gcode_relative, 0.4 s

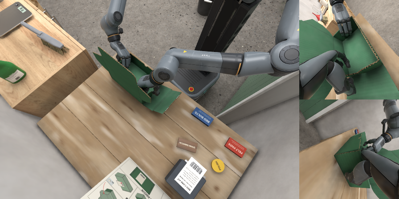R 619 -138 24, 53 20 -83, -22 97 9, 5, tips 17 40 122, 25 61 123, 6 61 124, -14 61 121. L 612 90 64, 13 29 -95, -43 88 21, 19, tips 17 -20 108, 26 -66 109, 6 -43 70, -13 -40 63. Base. Camera 783 318 754, -20 -27 -94, -76 65 -2

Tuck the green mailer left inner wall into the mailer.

T1 G91 G1 X0.0 Y0.0 Z0.0 A0.0 B0.0 C0.0 S0.5
T2 G91 G1 X-14.1 Y37.6 Z76.5 A-9.9 B1.8 C-6.0 S15.1
T2 M100 (thumb) -0.1 -3.1 -0.5
T2 M100 (middle) 0.0 0.3 1.3
T2 M100 (ring) 0.1 0.1 0.9
